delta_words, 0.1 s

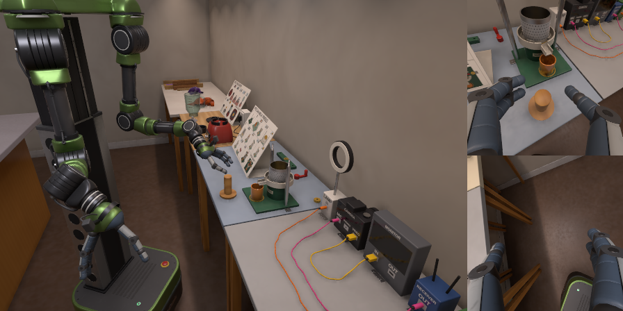R -295 545 527, 24 86 -45, -97 19 -15, 126, tips 0 -75 146, 12 74 147, -12 74 147. L -35 595 1137, 78 60 -18, -23 0 -97, 62, tips 0 40 146, 12 -39 146, -12 -39 147. Base. Camera 745, 0 43 90, 100 0 0

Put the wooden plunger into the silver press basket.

R right 0 tipaway 0 L left 2 down 13 away 1 tipaway 0 open 1t500500500i500500500m500500500 B500500500
